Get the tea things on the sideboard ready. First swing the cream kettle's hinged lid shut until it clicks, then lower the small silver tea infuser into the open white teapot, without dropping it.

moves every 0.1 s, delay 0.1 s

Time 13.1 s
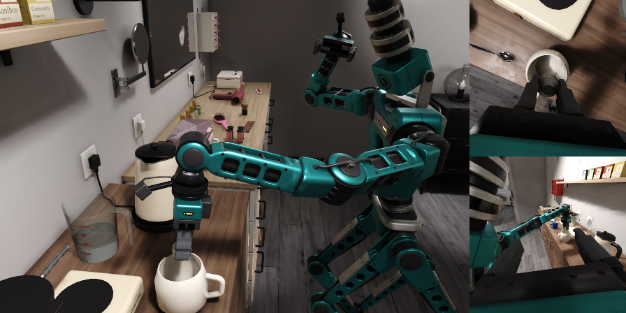C525 R573542527463507407408483535094e586598620 L471620392485599494485503599034e550585405

hold
L500501500
L500506500
L499513500
L497522499500500499500
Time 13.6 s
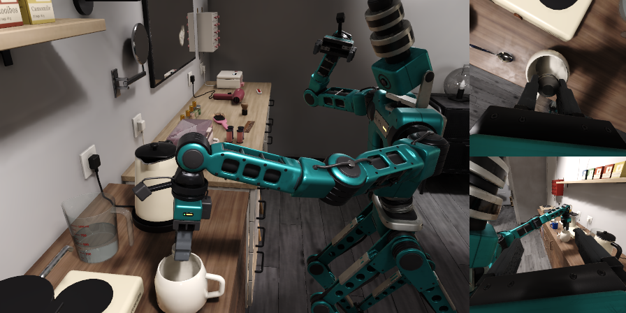C525 R573542527463507407408483535094e586598620 L471622392485599494485503599034e550587405

L496529499501500498500
L496532499
L496531498
L496529498
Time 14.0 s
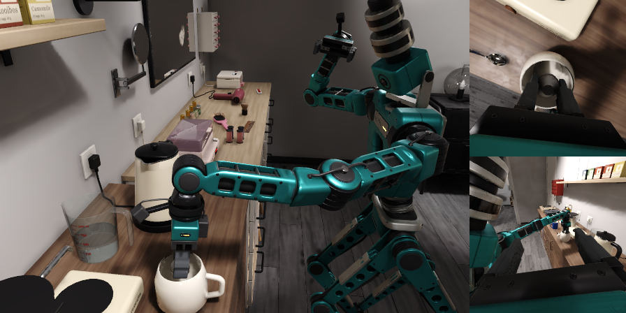C525 R573542527463507407408483535094e586598620 L470635391487599495485503599034e549591407

L496527499
L497521499
L498514499
L498510499
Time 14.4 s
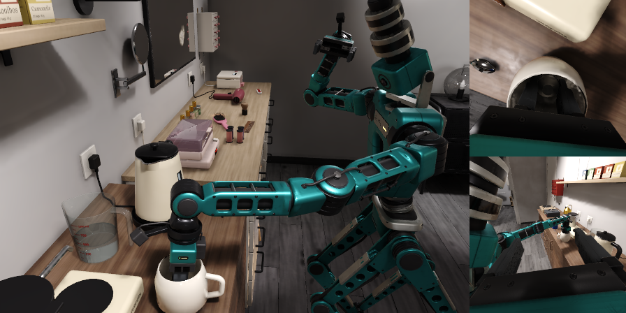C525 R573542527463507407408483535094e586598620 L468645391486599495485503599034e547595410

L499508500
L499504500
hold
hold
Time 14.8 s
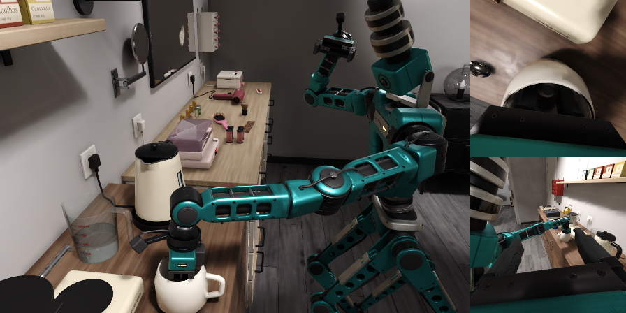C525 R573542527463507407408483535094e586598620 L468648390486599495485503599034e546595412

hold
L500500500500500500510
L500500500500500500507
hold
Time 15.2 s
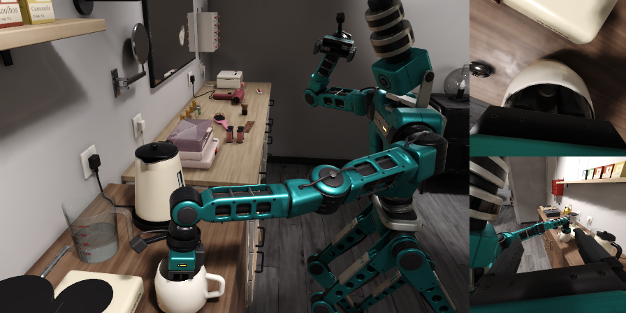C525 R573542527463507407408483535094e586598620 L468648390486599495485503599044e546595412

hold
L501499500
L501494500
L502487500
